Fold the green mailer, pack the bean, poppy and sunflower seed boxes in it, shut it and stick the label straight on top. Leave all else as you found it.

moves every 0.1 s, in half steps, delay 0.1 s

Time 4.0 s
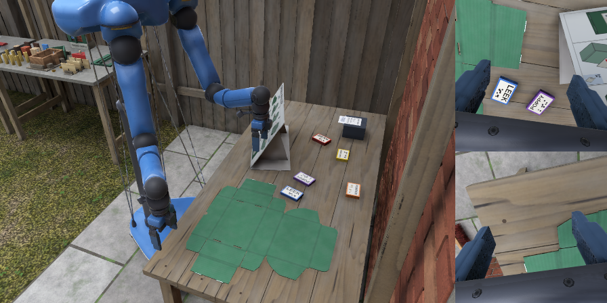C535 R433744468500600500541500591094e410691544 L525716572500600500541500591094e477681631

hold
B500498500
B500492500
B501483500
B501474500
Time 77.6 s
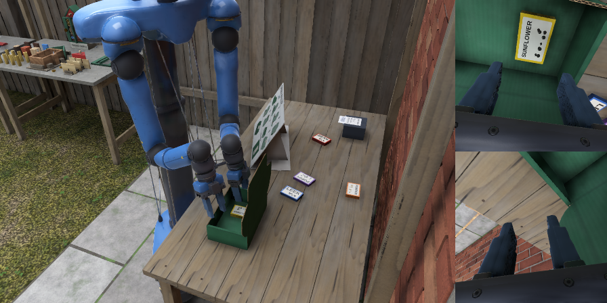C535 R481718472520594472581500559039e421702540 L504735515516598494537500593068e492702595

R498450501e503458496 L498450501e501458497
R498454501e501458497 L500452500e501458497
R500460500e500458500 L500458500e502458499
R500460500e500458500 L500460500e500458500
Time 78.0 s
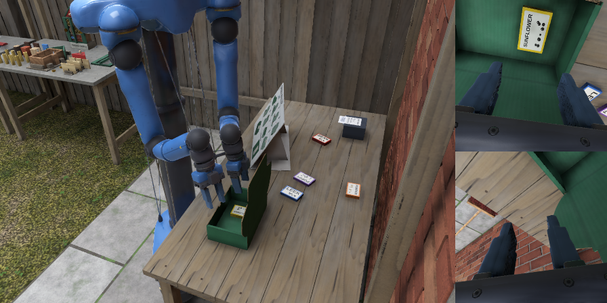C535 R481707472520594472581500559039e422693540 L504724515516598493537500593068e492692595

R500458500e500460500 L500460500e500460500
R500460500e500460500 L500460500e500460500
R500460500e500460500 L501460502e500460500
R501462502e498460501 L501464502e500460500
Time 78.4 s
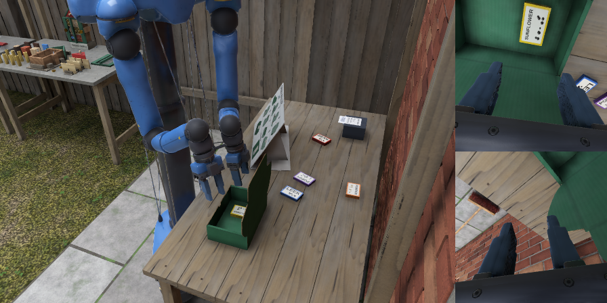C535 R481698472520594472581500559039e422684540 L504715515516598493537500593068e492683595

R501472502e496462504 L500472500e501460502
R498488501e496478504 L500486500e501476502
hold
hold
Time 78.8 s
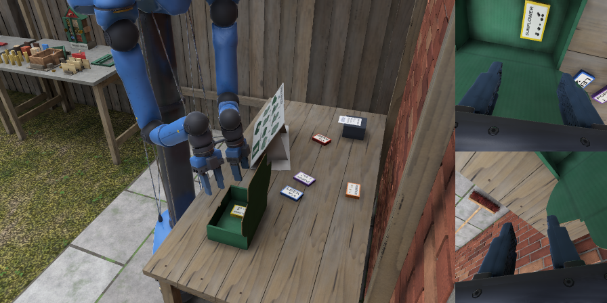C535 R480694472520594472581500559039e421676540 L504711515516598493537500593068e492676595

hold
R502498499
L501498502
L512494521497504499500
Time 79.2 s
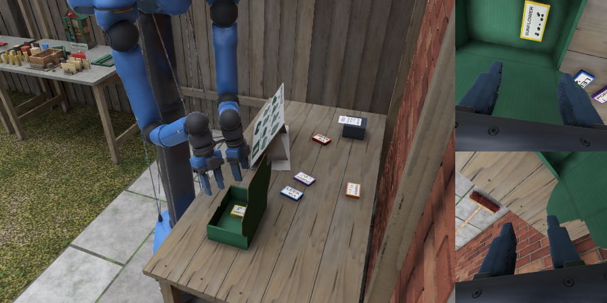C535 R481694472520594472581500559039e421676540 L504711515516598493537500593068e492676595

L532490547495510498503
L551484571492518497500
L564480589489522496500
L574480595489522496500
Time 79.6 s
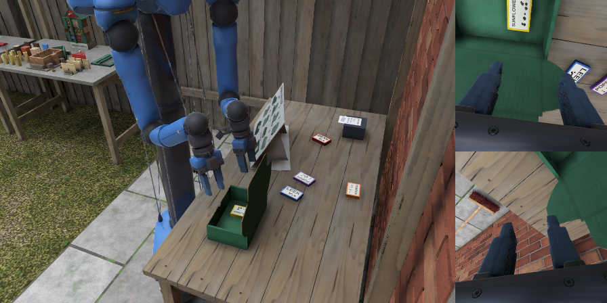C535 R481694472520594472581500559039e421676540 L512708526517598487546504589068e493678606

L578480591492522497500
L583482586494520496500
L587486582494520496503
L592488577496520497500
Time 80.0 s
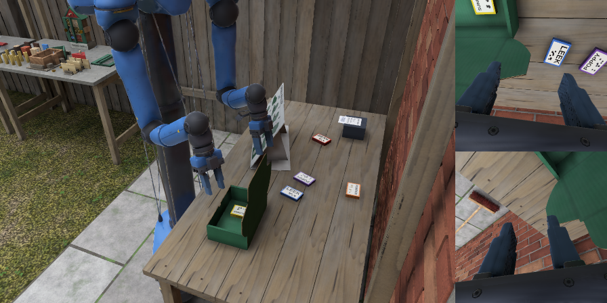C535 R481694472520594472581500559039e421676540 L530704547515596477560509579074e490680625

L597492575500518496500
L602496570502516495500
L606500566505514497504
L608508565508512498500
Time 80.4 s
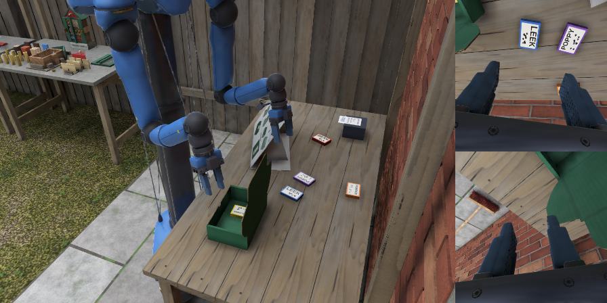C535 R481694472520594472581500559039e421676540 L552702563514596474571508570078e487680626

L608514565508510498500
L605522568511508499500
L601528573511506499504
L592536577511504499500
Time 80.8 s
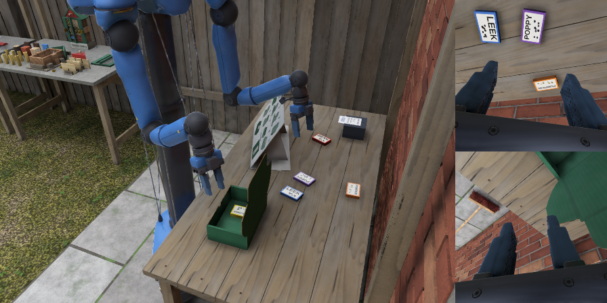C535 R481694472520594472581500559039e421676540 L575706578513597479576504565082e498680619

L587542584511502499500
L576546590511500499500
L565550595509500500500
L554552600507500501500
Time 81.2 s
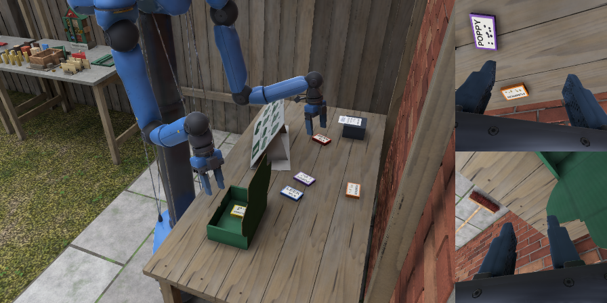C535 R481694472520594472581500559039e421676540 L592716597512598486577500564082e508678619

L545554605505498502503
L537554607
L530554610
L524554611502498499500
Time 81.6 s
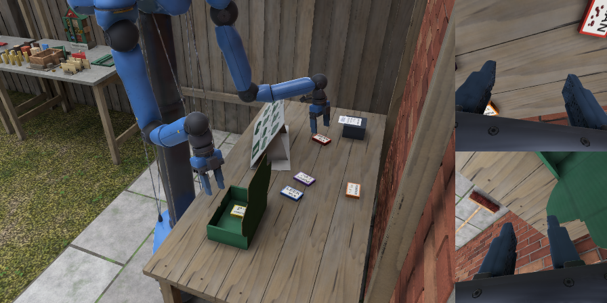C535 R481694472520594472581500559039e421676540 L601728620511599488577499564085e515677623

L519552611
L516552613500498500500
L514550609497498499500
L510538587
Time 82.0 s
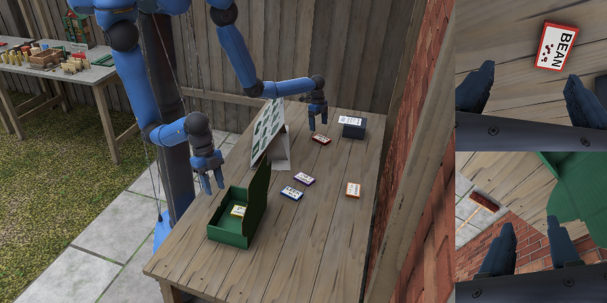C535 R481694472520594472581500559039e421676540 L605740644511599488576499565085e521675630

L507522555
L504510525
hold
hold
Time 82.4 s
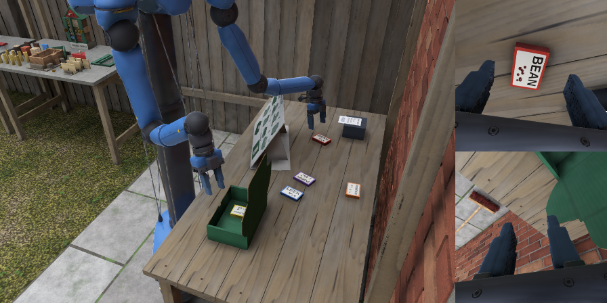C535 R481694472520594472581500559039e421676540 L606744655512598487576500565085e526672635

hold
L509512491500500500497
L518526482
L523538475
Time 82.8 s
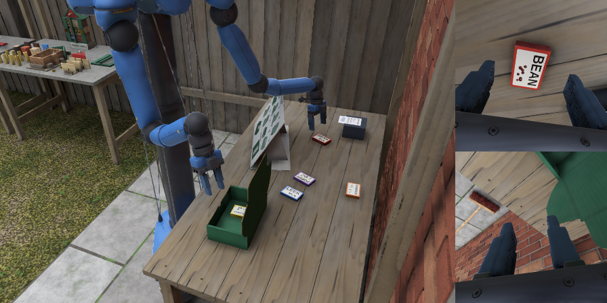C535 R481694472520594472581500559039e421676540 L608746653512599487576499565083e526672635

L526546471500500500497
L521554474
L514556484500500500497
L507542492
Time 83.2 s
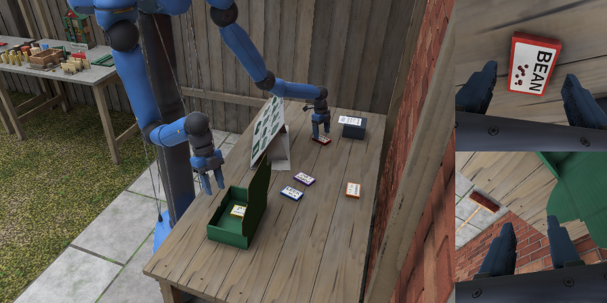C535 R481694472520594472581500559039e421676540 L613757648511599487576500565076e534668635

L501524497
L500510500
hold
hold
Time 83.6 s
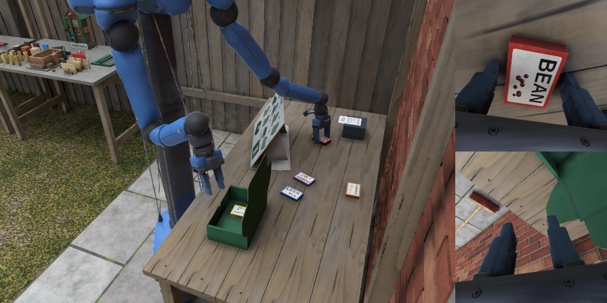C535 R481694472520594472581500559039e421676540 L613762647511599487576500565076e540665636

L500500500500500500497
hold
hold
L498498501500500500497
L498498501500500500497
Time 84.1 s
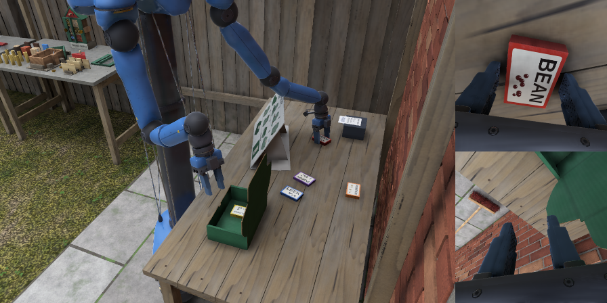C535 R481694472520594472581500559039e421676540 L613763647511599487576500565073e540665636

hold
L500500500500500500497
hold
L500500500500500500497
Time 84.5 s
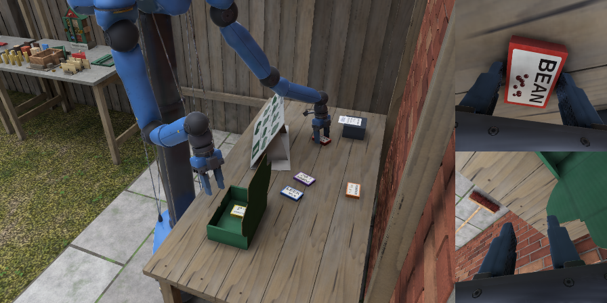C535 R481694472520594472581500559039e421676540 L613762647511599487576500565067e540665636

hold
L500498500500500500497
hold
L500500500500500500497
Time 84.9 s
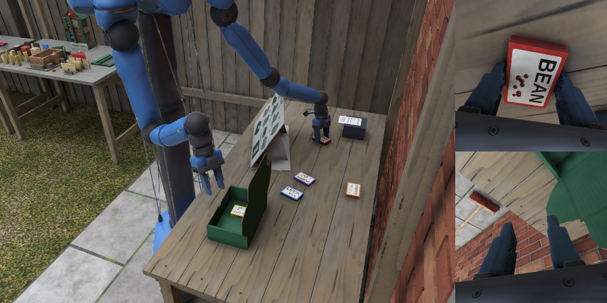C535 R481694472520594472581500559039e421676540 L613762647511599487576500565061e540665636

hold
L500500500500500500497
hold
L500498500500500500497
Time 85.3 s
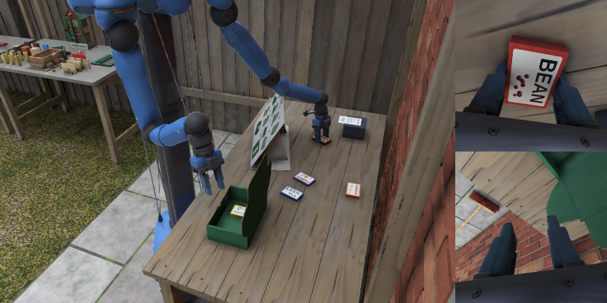C535 R481694472520594472581500559039e421676540 L613763647511599487576500565055e540665636

hold
hold
L500500500500500500497
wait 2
R498508523 L499470503
R494520547 L496438502
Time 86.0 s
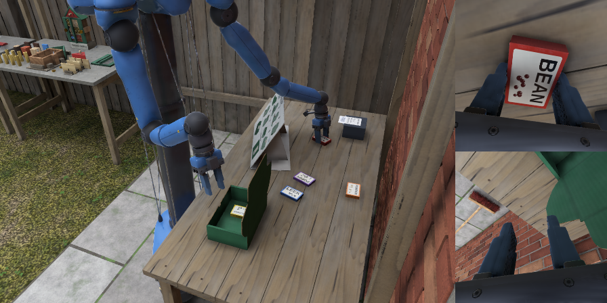C535 R481694472520594472581500559039e421676540 L613762647511599487576500565054e540664636

R494528568 L491420487
R491532580 L491412464499502498500
R492536587 L491424433
R493536581 L492444408498502501500
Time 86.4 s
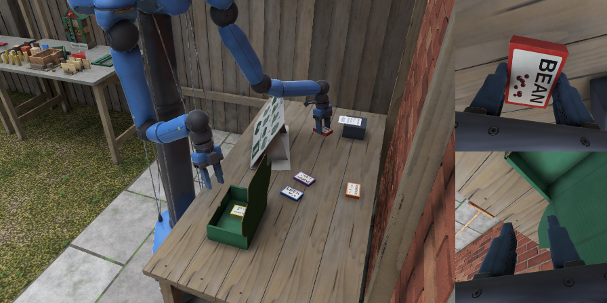C535 R479700488520594472581500559039e414679550 L612744642512598487577499564054e530671632

R494530565 L495454395498502501500
R497520544 L495456395498502501500
R500510522502500499500 L493456396498504501500
L493454396497504499500
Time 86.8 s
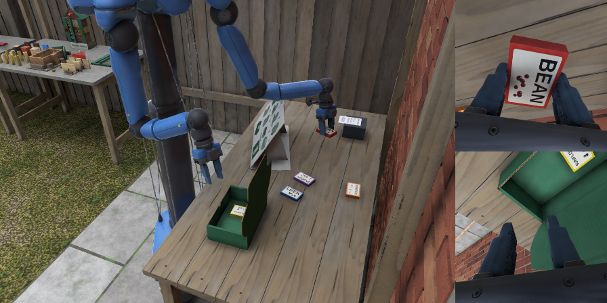C535 R479706501520594472581500559039e405680558 L611734619512598486578500563054e524674625

R498500501 L495454395
L494454398497502499500
L494454398
L494454398498504501500
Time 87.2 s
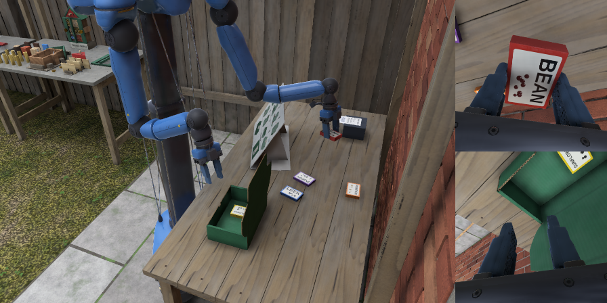C535 R478706501521594472581500559039e404680559 L609723597512598485579499562054e523674618

L494454398
L496454397497502499500
L495454400497502499500
L494456402499504498500
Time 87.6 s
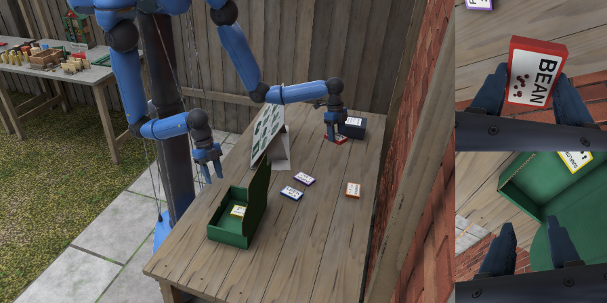C535 R478706501521594472581500559039e404680559 L608713574512598484580500560054e526672610

L495464422
L497476448
L499488476498500501500
hold
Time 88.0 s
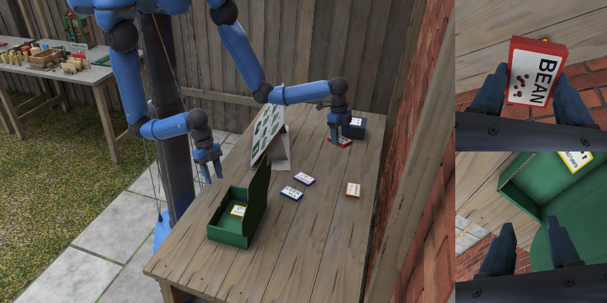C535 R478706501521594472581500559039e404680559 L607706558513598484581499559054e530669603

L500498500
hold
hold
hold
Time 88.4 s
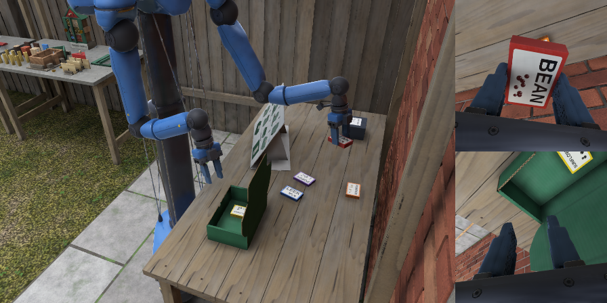C535 R478706502521594472581500559039e404680559 L607706558512598483581500559054e530669603

B500500502
B499500509
B498500518
B496500527
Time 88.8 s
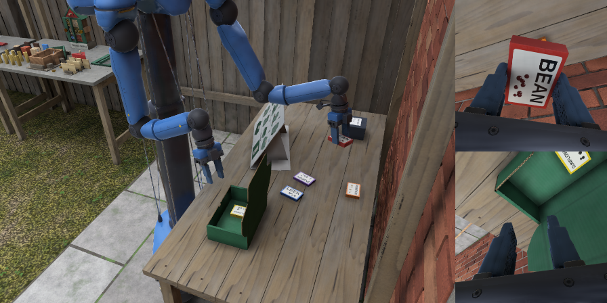C535 R480706502521594473580499560039e405680559 L608706561513598484580500561054e530669604

B495500535
B494500544
B493500552
B492499558
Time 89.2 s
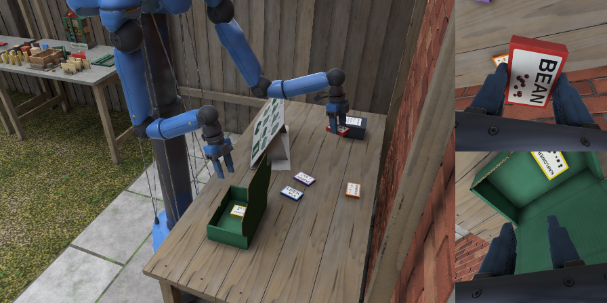C535 R491706510524594476572500570039e409680557 L610706584515598485572500570054e529669615

B492499563
B492499569
B491500573
B490500576
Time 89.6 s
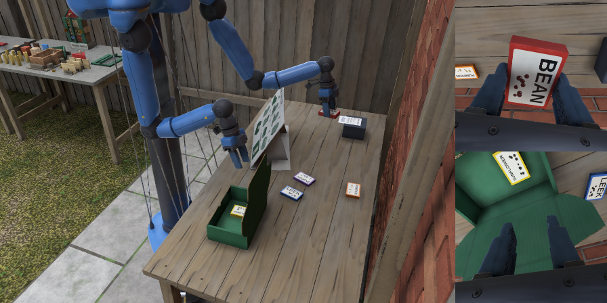C535 R507706526529594481556500583039e416680555 L609706623517598489556500583054e523669636

B490499579
B490499580
B490499579
L497498499 B489499577
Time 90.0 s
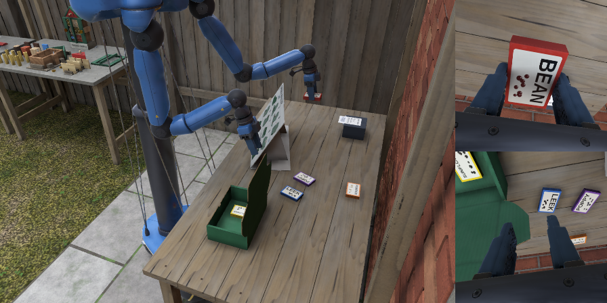C535 R521706549532594488535500594039e426680556 L597706668519598493534500594054e510669660

B490499574
B491500572
B492500567
B492499561
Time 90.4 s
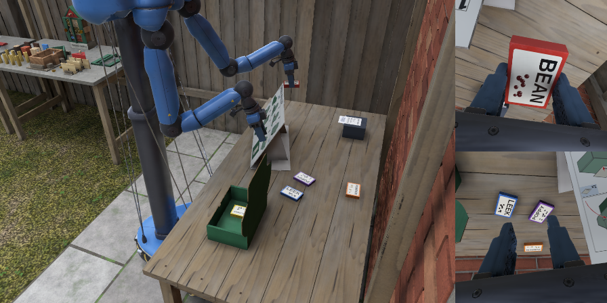C535 R529706573534594496512500599039e436680558 L575706706521598498512500599054e493669679

B493499555
B494500548
B495500540
B496500532
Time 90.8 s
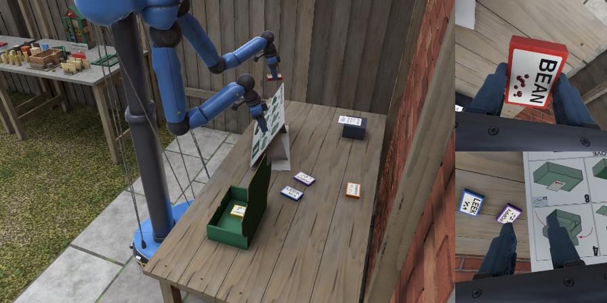C535 R531706591534594502496500600039e442680561 L556706730521598501496500600054e478669690

B497500523
B498500513
B499500505
hold
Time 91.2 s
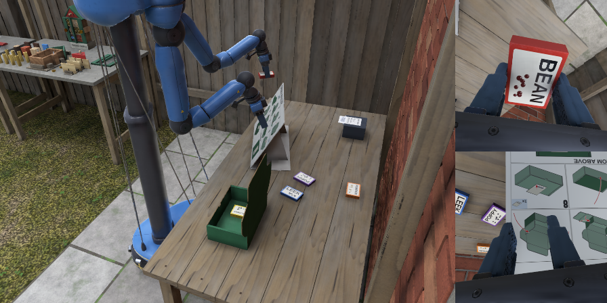C535 R531706598534594504490500599039e444680563 L547706738521598502490500599054e470669694

hold
hold
hold
R501500497500498500503
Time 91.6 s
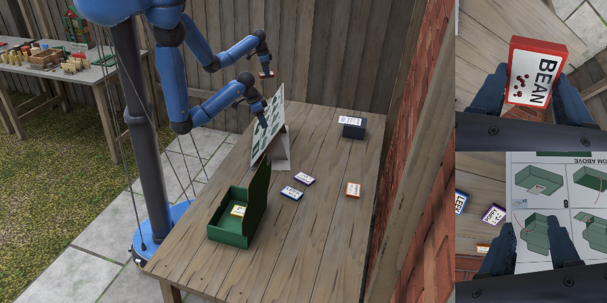C535 R531706598534594504490500599039e444680563 L547706738521598502490500599054e470669694

R507502479498486501500
R514504455496470500508
R522508436494456501500
R527510424491448500505
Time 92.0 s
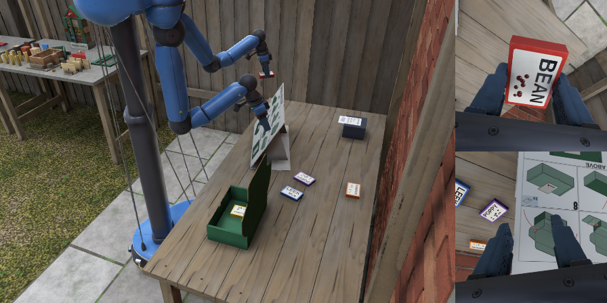C535 R533707591533594507474502597047e444680563 L547706738521598502490500599054e470669694

R532508424489444501500
R534506429489442501506
R539506438489442501500
R542504446489444501508
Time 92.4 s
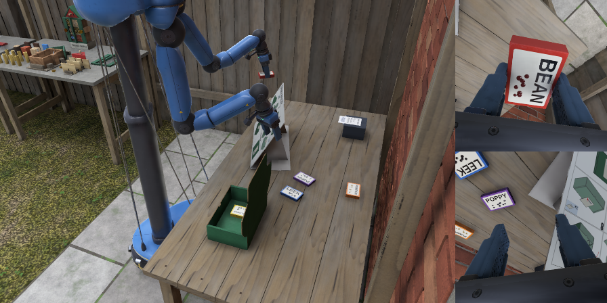C535 R541709575527595514436507577058e448680563 L547706738521598502490500599054e470669694

R548502456491444500500
R550502466491442500507
R556502477490442503500
R558502487492442502507
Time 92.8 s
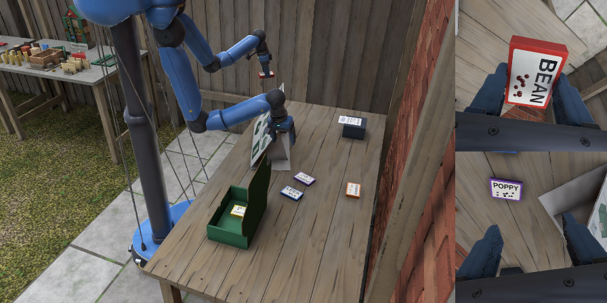C535 R551710566520596518410511541073e462678561 L547706738521598502490500599054e470669694

R559502493493444504500
R558504496493444504504
R556506497495442503500
R553510494496442504500
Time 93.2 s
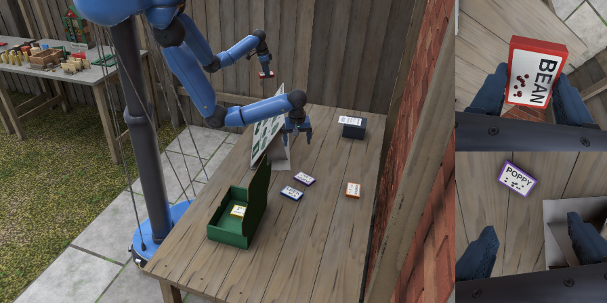C535 R565711564508598519400509498084e480672560 L547706738521598502490500599054e470669694

R551512490494444505500
R549512487496444504500
R547514483496444504500
R542514481496446504500
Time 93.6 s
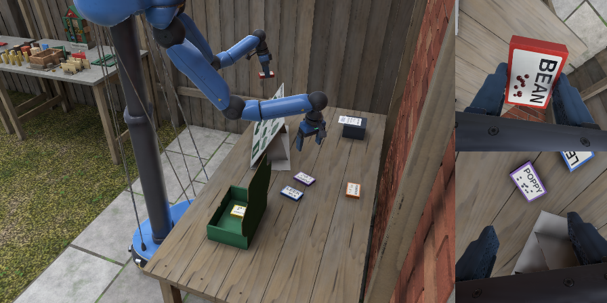C535 R576714562496598517411504455084e497663559 L547706738521598502490500599054e470669694

R532512484497456504500
R521508488499470503500
R508504494498486501500
R502500499500496500500
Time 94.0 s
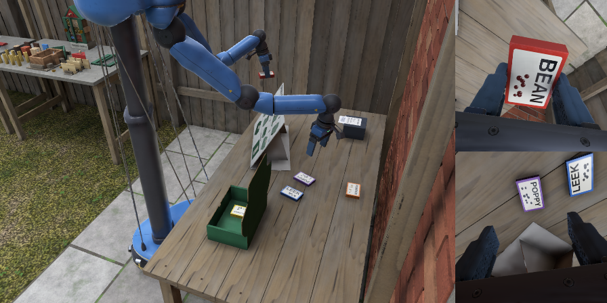C535 R583716559488598513427500431084e510652558 L547706738521598502490500599054e470669694

hold
hold
hold
hold
R500502500 L500502500
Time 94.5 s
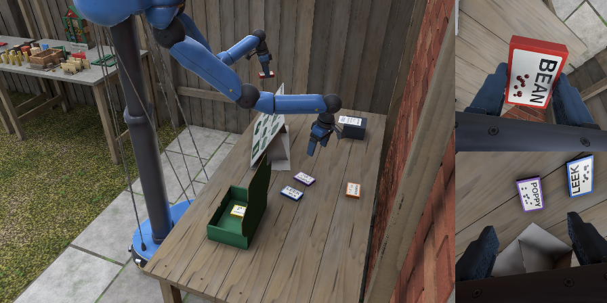C535 R583716559488598513428500431084e511651558 L547706738521598502490500599054e470669694

R500514500e500514500 L500514500e500514500
R499528498e498532501 L497528499e500532500
R497540499e498542501 L499540498e500542500
R500550500e501540502 L500550500e499542498
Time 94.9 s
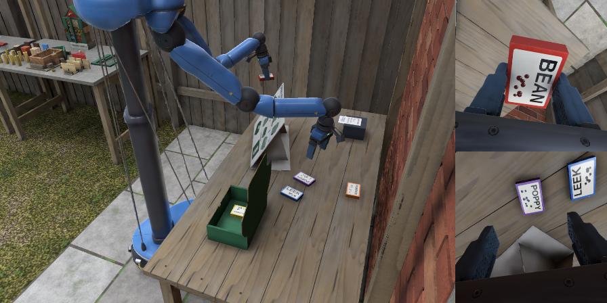C535 R583721559488598513428500431084e511654557 L547711738521598502490500599054e470672694

R500550500e501538502 L500550500e499542498
R500540500e501540502 L500542500e500540500
R500536500e500540500 L500534500e501540502
R500538500e500540500 L500536500e500540500
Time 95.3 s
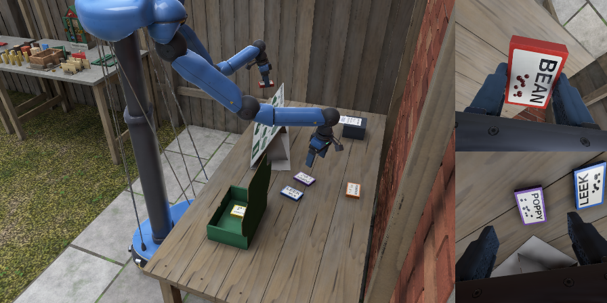C535 R583732559488598513428500431084e511663557 L547722738520598502490500599054e470681694

R500538500e500540500 L500538500e500540500
R500540500e500540500 L500538500e500540500
R500540500e500542500 L500538500e500540500
R500532500e498542501 L500532500e501540502
